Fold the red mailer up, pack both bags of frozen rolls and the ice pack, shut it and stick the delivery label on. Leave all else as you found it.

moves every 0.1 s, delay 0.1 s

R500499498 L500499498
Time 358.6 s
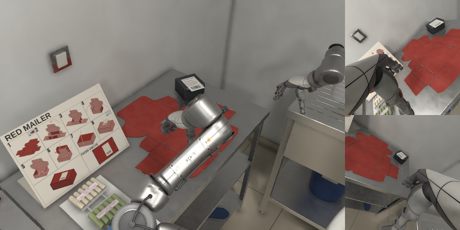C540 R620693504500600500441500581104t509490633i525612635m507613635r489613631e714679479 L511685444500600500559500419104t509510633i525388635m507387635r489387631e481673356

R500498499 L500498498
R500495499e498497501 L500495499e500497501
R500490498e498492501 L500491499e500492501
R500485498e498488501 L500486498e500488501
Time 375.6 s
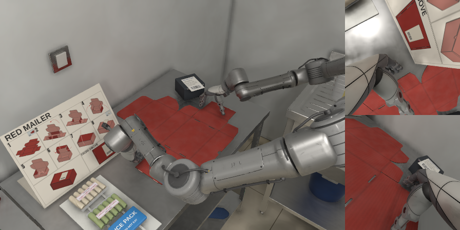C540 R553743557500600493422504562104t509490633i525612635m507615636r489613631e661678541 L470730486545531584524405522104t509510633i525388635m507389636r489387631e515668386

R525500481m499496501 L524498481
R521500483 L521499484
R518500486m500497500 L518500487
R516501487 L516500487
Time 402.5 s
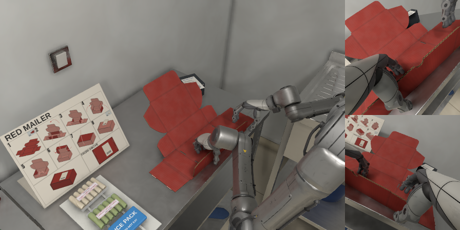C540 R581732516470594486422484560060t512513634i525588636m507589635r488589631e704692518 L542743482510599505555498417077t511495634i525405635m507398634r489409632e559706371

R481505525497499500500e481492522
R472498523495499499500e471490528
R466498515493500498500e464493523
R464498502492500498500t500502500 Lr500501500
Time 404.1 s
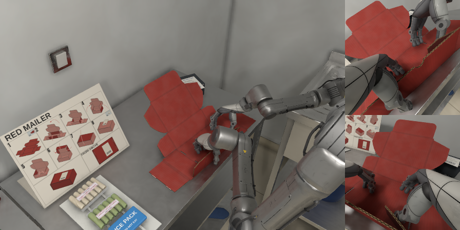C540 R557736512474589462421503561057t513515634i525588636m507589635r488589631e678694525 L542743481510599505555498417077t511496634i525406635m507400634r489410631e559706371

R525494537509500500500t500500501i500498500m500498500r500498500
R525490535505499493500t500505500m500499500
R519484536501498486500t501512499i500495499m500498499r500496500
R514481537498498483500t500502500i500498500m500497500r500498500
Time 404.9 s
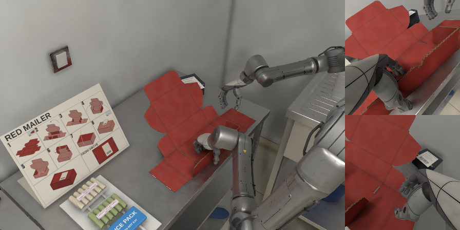C540 R570729546503594465422524558040t514525633i524580635m507583635r488584631e679668548 L542743482510599505555498417076t511495634i525406635m507400634r489410631e559706371

R484527528489503488500t499500500i500498500m500499500
R489518516493502493500t500499500i500499500r500499500
Ri500501500m500498500r500499500
R501499499m500498500
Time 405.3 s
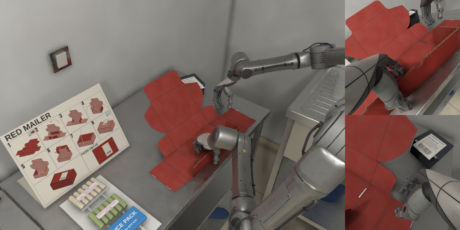C540 R566737556515587453429543555040t514523634i525578635m507581635r488581631e664665550 L542743482510599505555498417076t511495634i525406635m507401634r489410631e559706371

R501499498
hold
R492501494501501500500
R481504486501502499500 L501505498
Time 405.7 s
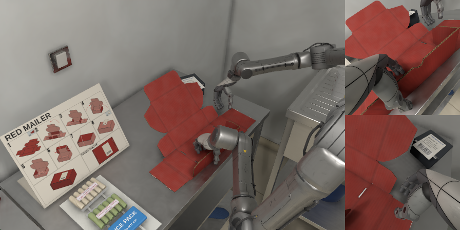C540 R566737556515587453429542556042t514522634i525580635m507580635r489580631e663665550 L542743482510599505555498417076t511495634i525406635m507400634r489410631e559706371

R482501479500502500500
R492494475498500503500
R504489478495499507500
R512488483492499512500i500499500
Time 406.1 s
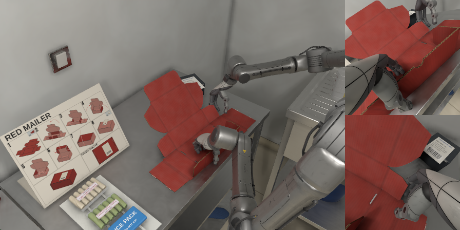C540 R560738548513587452429542557042t514522634i525580635m507580635r489580631e660668548 L542743482510599505555498417076t511495634i525406635m507401634r489410631e559706371

R512489486491498515500
R509491487492496515500
R504491487494493514500i500497500
R499491485498489513500
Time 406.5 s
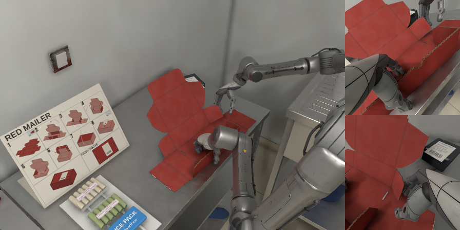C540 R564733541498581442418532548042t514522634i525581636m507580635r489580631e673670547 L542743482510599505555498417076t511495634i525406635m507401634r489410631e559706371

R493491483500487512500
R488492481499486511500
R481494480497489506500i501499499
R475495478496494500500
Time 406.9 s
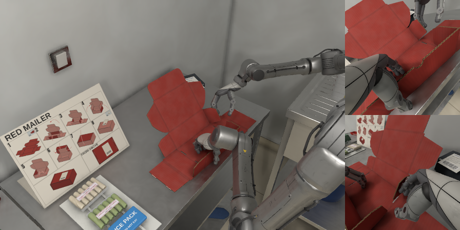C540 R561730535495580441408519533041t514522634i524579636m507580635r489580631e675671547 L542743482510599505555498417076t511495634i525406635m507401634r489410631e559706371

R470498478497498497500
R469503481498500498500
R468509484499500499500i500502500
R469513486499500498500i500501501
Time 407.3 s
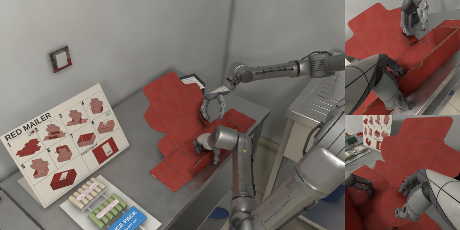C540 R550729526499577436406521527040t514522634i525578635m506579635r489580631e662673545 L542743482510599505555498417076t511495634i525406635m507401634r489410631e559706371

R477510490i500501501m500502501
R490504495m500501500r500501500
hold
Rr500502500
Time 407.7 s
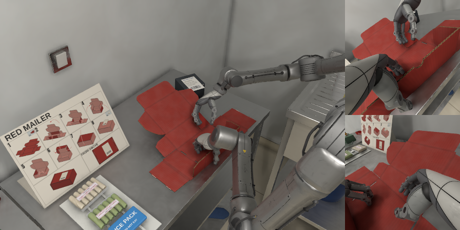C540 R540733522501576436407523527042t514522634i525580636m507580635r489579631e651675542 L542743482510599505555498417076t511495634i525406635m507401634r489410631e559706371

R507490503501499501500e506493506
R516476507503497502500e517486514
R517469506507495504500e519484515
R512472502510492505500
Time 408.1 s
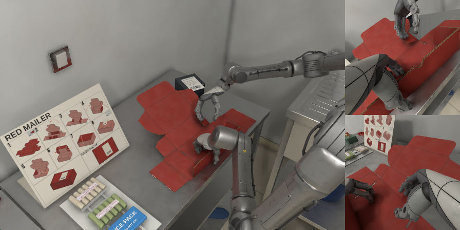C540 R543729524500578437406521526042t514522634i525580636m507580635r489581631e655673545 L542743482511599505555498417076t511495634i525406635m507401634r489410631e559706371

R507475500512489506500r500499500
R504477499512488506500
R506480500512488506500
R510483501512489506500
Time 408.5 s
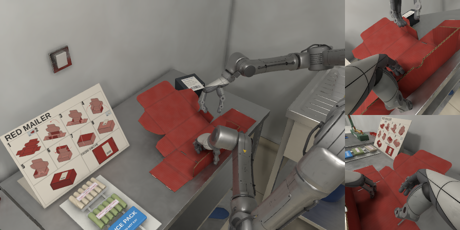C540 R547717525501589454401508513042t514522634i525580636m507580635r489580631e660667549 L542743482511599505555498417076t511495634i525406635m507401634r489410631e559706371

R520489506511488506500
R533497513509488505500
R540502517508488505500
R542504518508488505500
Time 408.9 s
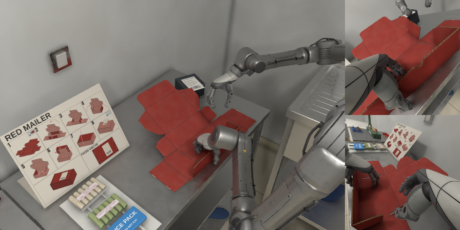C540 R558714530500595469400498496042t514522634i525580636m507580635r489580631e669661553 L542743482511599505555498417076t511495634i525406635m507401634r489410631e559706371

R542505518508488505500
R542505517508488504500
R530503512506491503500
R513501505
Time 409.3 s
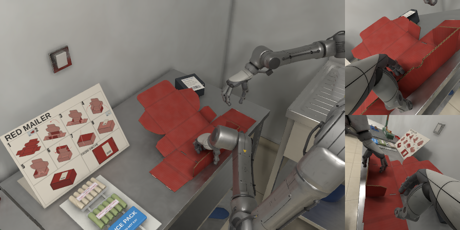C540 R576716539497598481403492478042t514522634i525580636m507580635r489580631e686654555 L542743482510599505555498417076t511495634i525406635m507401634r489410631e559706371

hold
hold
hold
hold
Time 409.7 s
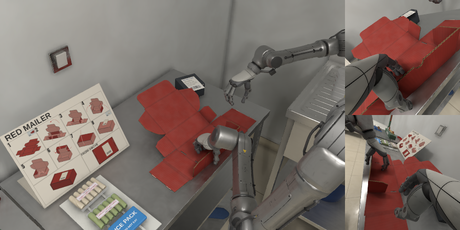C540 R577717540497598481403492476042t514522634i525580636m507580635r489580631e688652555 L542743482510599505555498417076t511495634i525406635m507401634r489410631e559706371

hold
R500499499t499496501i499506501m500494498r500499499
Rt497486502i496517502m499481485r499483492
Rt496476501i495523501m499470465r500466471
Rt496475498i494524497m500475458r501467451
Rt498483497i495515497m501489466r502484457
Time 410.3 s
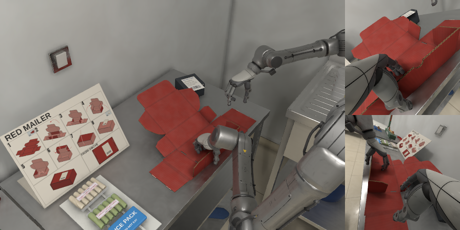C540 R577717540497598481403492476051t512512636i523593638m506564624r488567625e688652555 L542743482510599505555498417076t511495634i525406635m507401634r489410631e559706371

Rm501498485r501498474
Rm501499494r500501490
Rm500500496r500501495
Rt500502501i499498501
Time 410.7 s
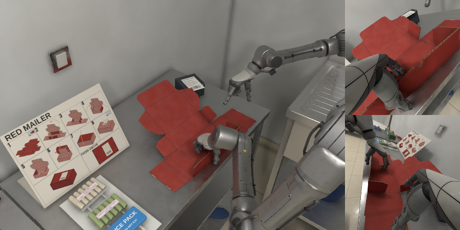C540 R577717540497598481403492476073t509490633i517611635m507546584r489543573e688652555 L542743482510599505555498417076t511495634i525406635m507401634r489410631e559706371

R502502501501498501500t500506502i499494502
R504504503501497502500t501503501i500498501
R504505503501497502500t500503500i500499500
R504504503501497502500t499504501i500496501
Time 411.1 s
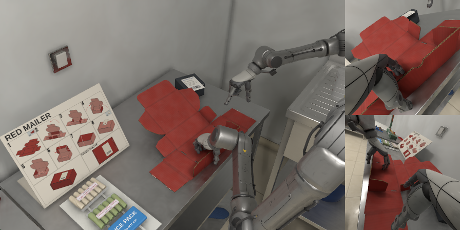C540 R578718540496598482404491474067t509494634i516607636m506547580r489544571e689652555 L542743482510599505555498417076t511495634i525406635m507401634r489410631e559706371

R504504503501496502500t500520503i501479503m500500497r500500497
R503504503501496502500t500500499i500498499m500501500r500500501
R503505503501497502500t500496498i500504498m500500501r500500501
R504505503501497502500t499494497i499507497
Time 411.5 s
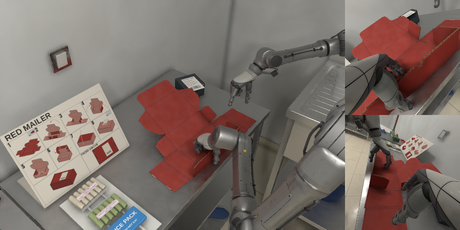C540 R579720542494598483406489469049t511505637i517594638m506547578r489544570e690652555 L542743482510599505555498417076t511495634i525406635m507401634r489410631e559706371

R504504503501496502500t500500499i500498499
R504504503501496501500t501504500i500495500
R504505503501497501500t501505500
R504505503500497502500t501505500i500496500
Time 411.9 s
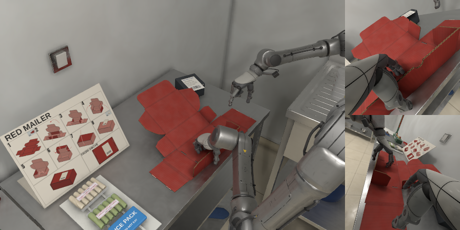C540 R581722544492598484408486463056t510500634i516599635m506547580r489543571e691652554 L542743482510599505555498417076t511495634i525406635m507401634r489410631e559706371

R504505503500496502500t501505500i500496499
R504504504501496502500t501505498i500495497
R503504503501497502500t501505497
R504505503501497502500t500507500i500494499
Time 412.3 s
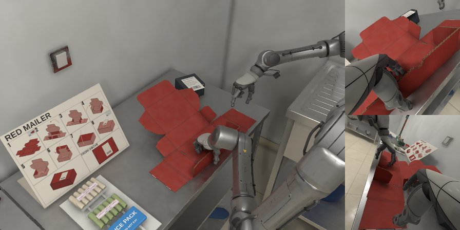C540 R583725546490598484411484458046t512507633i516593634m506547580r489543571e691653554 L542743482510599505555498417076t511495634i525406635m507401634r489410631e559706371

R504505503501497502500t501519499i501482497m500500497r500500497
R504505503501497502500t501502496i500498496m501500500r500500501
R504506503501497501500t500497495i500503495m500500501r500500501
R504507503501497501500t499494495i499505495
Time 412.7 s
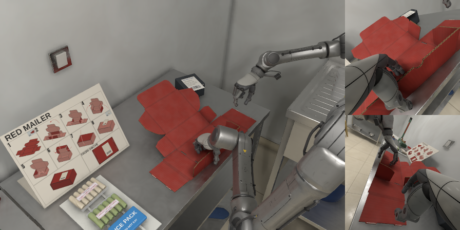C540 R584727548487598485413481454026t514521631i517580630m507547579r489543570e692654553 L542743482510599505555498417076t511495634i525406635m507401634r489410631e559706371

R504508503501497501500t501501495i500498495
R504510503500497501500t501503495i500496496
R504514503500498501500t501503496i500496498
R503519503i500496500e495509497
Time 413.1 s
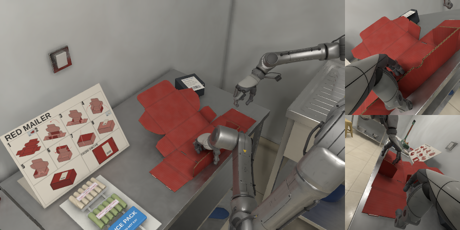C540 R586731550486598485416480450031t514517624i517583624m506547580r489543571e692657552 L542743482510599505555498417076t511495634i525406635m507401634r489410631e559706371

R503528502t500502499e492514495
R502532501t500503500e490518493
R500524498t500501501i500498500
R498511497501500500500t500505500i501494499m500500498r500500498
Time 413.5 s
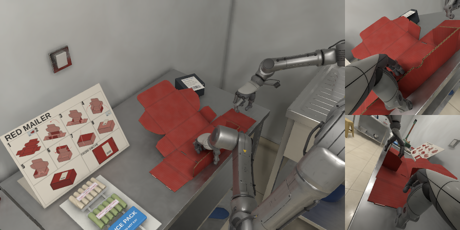C540 R587742551486598484416480449027t515520622i517579624m506547580r489543571e689663550 L542743482510599505555498417076t511495634i525406635m507401634r489410631e559706371

R496502495t500501500i500501500m501500500r499500500
R495500493i500501500m500500501r500500501
R494499493t500501500i499503500m500500501r500500501
R495498494500500501500i500501500
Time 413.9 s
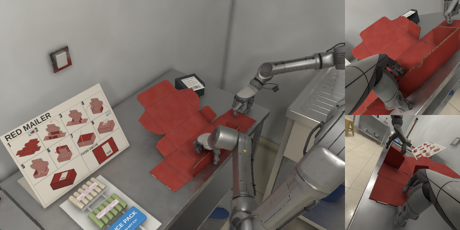C540 R586745550486598485416480449024t515522622i517578623m507547580r489543571e688665549 L542743482510599505555498417076t511495634i525406635m507401634r489410631e559706371

R496492495498500502500
R497486496496500504500
R497483496494500506500t501506500
R497483495493500507500t501507499
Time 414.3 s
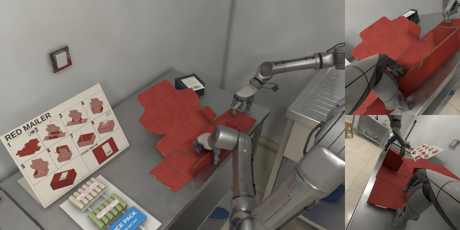C540 R585743549483597482417477450028t514518623i517578623m507547580r489543571e688665549 L542743482510599505555498417075t511495634i525406635m507402634r489410631e559706371

R497484495493500506500t502509499
R496484494493500506500t502510499
R495484494494500506500t502511499
R497487496495500505500
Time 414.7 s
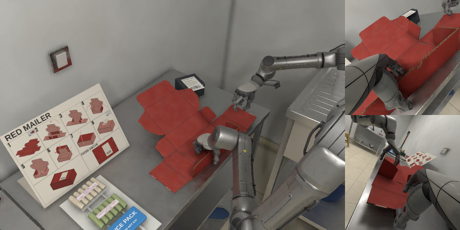C540 R584736547475593474419465453028t514519623i517578623m507547580r489543571e691666547 L542743481510599505556498417074t511495634i525406635m506404634r489410631e559706371

R504498503t502510498
R511510510t502509498
R513517512t501506499e497507497
R511518511t500499500
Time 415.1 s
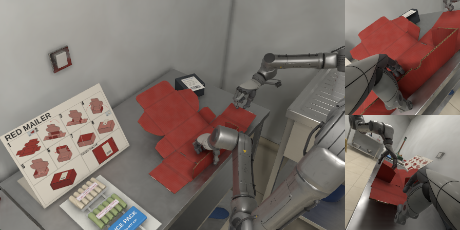C540 R585735549471591470421459454018t516528621i517578623m507547580r489543571e691668546 L542743481510599505556498417074t511495634i525406635m506404634r489410631e559706371

R506511506t499494501
R502504501t499494501
Rt499496501
hold
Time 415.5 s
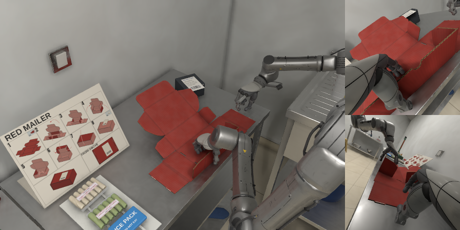C540 R588740552471591469421459454022t515525622i517578623m507547580r489543571e691670545 L542743481510599504556498417074t511495634i525406635m506404633r489410631e559706371

hold
hold
R500498500
R499498500
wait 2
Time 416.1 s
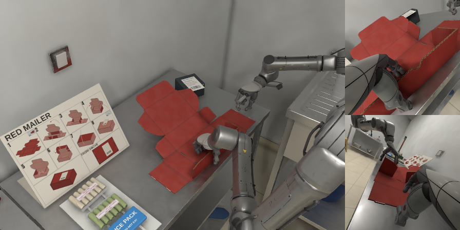C540 R588740552471591469421459454023t515523622i517578623m507547580r489543571e691669545 L542743481510599504556498417074t511495634i525406635m506404633r489410631e559706371

R500500499
R497503497500499500500
R494507494
R494509494
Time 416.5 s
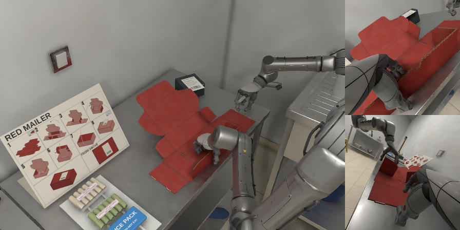C540 R587741552471591469421459454023t515523622i517578623m507547580r489543571e690670545 L542743481510599504556498417074t511495634i525406635m506404633r489410631e559706371

R496509495
R495505493
R492500490
R493493491
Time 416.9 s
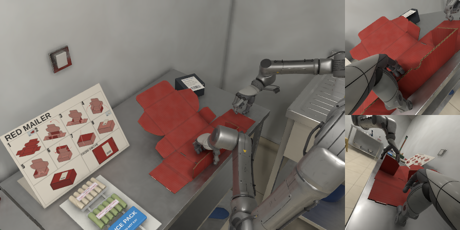C540 R585744550471591469421459454023t515523622i517578623m507547580r489543571e688672544 L542743481510599504556498417074t511495634i525406635m506404634r489410631e559706371

R495486493t500501500
R495481493
R494480492t501507499e501490506
R492481490t502509499e500491506
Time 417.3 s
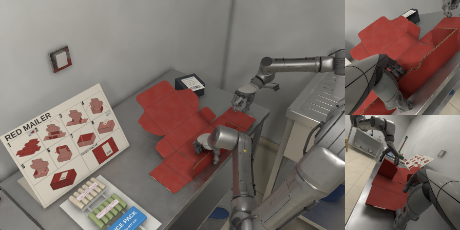C540 R583738548471591470421460453030t514516623i517578623m507547580r489543571e689670545 L542743481510599504556498417074t511495634i525406635m506405633r489410631e559706371

R490481488t502510499e499493505
R486477483t502511499e498492506
R481471478t502512499
R479467476t502512499
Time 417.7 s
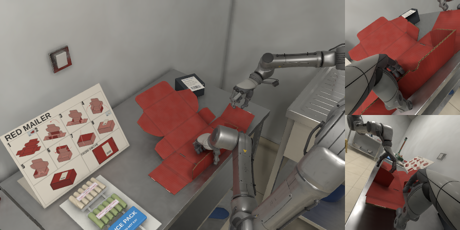C540 R579729543472591470421460453027t515519622i517578623m507547580r489543571e689665548 L542743481510599504556498417073t511495634i525406635m506406633r489410631e559706371

R479468476t501504500
R479470476499500502500t500496501
R479474475498500502500t499495501
R477476473497500503500t499496500e484496505
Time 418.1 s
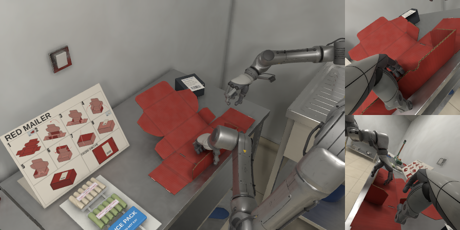C540 R571718534471591469422459453019t516527622i517578623m507547580r489543571e687661551 L542743481510599504556498417073t511495634i525406635m506406633r489410631e559706371

R475478472497500503500
R474484471496500504500t500499500
R473491470494500505500
R473495469494500506500
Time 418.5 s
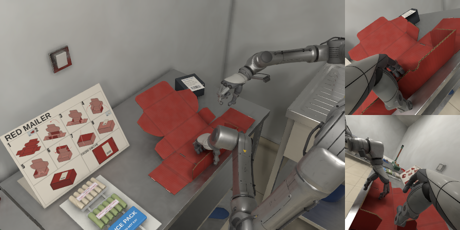C540 R560709523467588465423454455023t515523622i517578623m507547580r489543571e680660553 L542743481510599504556498417073t511495634i525406635m506406633r489410631e559706371

R477495474494500506500
R500494498493500507500
R525494526492500508500
R539499540491500508500
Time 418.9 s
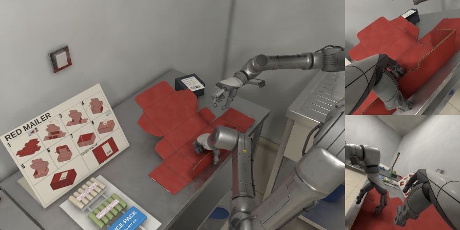C540 R554706516459580456429442461023t515523622i517578623m507547580r489543571e675668549 L542743481511599504555498417073t511495634i525406635m507407633r489410631e559706371

R540505542492500507500e527516484
R538511540495500505500e520509489
R536513539e516503494
R537506538e515496500
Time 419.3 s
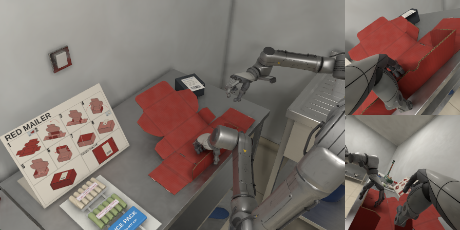C540 R570708533452571449434432467023t515523622i517578623m507547580r489543571e688674542 L542743481510599504556498417073t511495634i525406635m506406633r489410631e559706371

R535496537499499500500e514489504
R523494524
hold
hold
